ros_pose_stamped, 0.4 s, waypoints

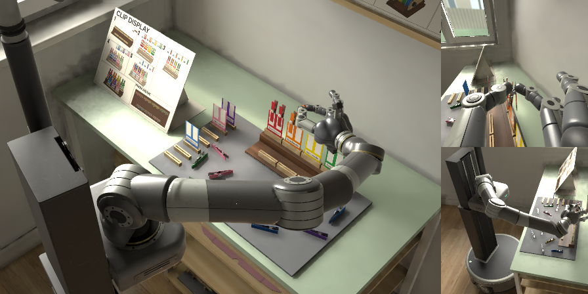R 700 129 234, 9 99 -14, 99 -11 -8, 3, tips 0 -16 176, 30 93 177, 0 11 177, -30 93 177. Base. Camera -231 -852 1361, 38 61 -69, 84 -54 0
pose: {position: {x: 0.6997, y: 0.1286, z: 0.2341}, orientation: {x: -0.579, y: -0.483, z: -0.466, w: 0.462}}
gripper: {position: 0.0035}
thumb: {thumb_x: 0.0000, thumb_y: -0.0159, thumb_z: 0.1756}
index: {index_x: 0.0303, index_y: 0.0928, index_z: 0.1772}
middle: {middle_x: 0.0000, middle_y: 0.0109, middle_z: 0.1774}
ring: {ring_x: -0.0303, ring_y: 0.0926, ring_z: 0.1768}
base: {forward: 0.0000, left: 0.0000, turn_left: 0.000}

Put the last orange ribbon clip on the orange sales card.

pose: {position: {x: 0.6997, y: 0.1286, z: 0.2309}, orientation: {x: -0.580, y: -0.484, z: -0.466, w: 0.461}}
gripper: {position: 0.0000}
thumb: {thumb_x: 0.0000, thumb_y: -0.0074, thumb_z: 0.1723}
index: {index_x: 0.0303, index_y: 0.0935, index_z: 0.1770}
middle: {middle_x: 0.0000, middle_y: -0.0017, middle_z: 0.1720}
ring: {ring_x: -0.0303, ring_y: 0.0931, ring_z: 0.1763}
base: {forward: 0.0001, left: 0.0000, turn_left: 0.000}
